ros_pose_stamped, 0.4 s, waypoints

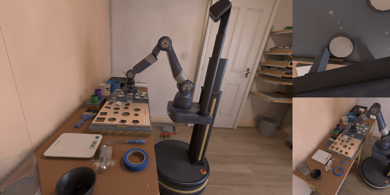R 502 -4 69, 0 0 -100, -92 -40 0, 59. Base. Camera 414 1051 484, -4 -94 -34, -100 2 7
pose: {position: {x: 0.5016, y: -0.0044, z: 0.0694}, orientation: {x: -0.836, y: 0.548, z: -0.001, w: 0.001}}
gripper: {position: 0.0595}
base: {forward: 0.0000, left: 0.0000, turn_left: 0.000}

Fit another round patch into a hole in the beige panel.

pose: {position: {x: 0.5017, y: -0.0041, z: 0.0684}, orientation: {x: -0.836, y: 0.549, z: -0.002, w: 0.001}}
gripper: {position: 0.0435}
base: {forward: 0.0000, left: -0.0001, turn_left: 0.000}
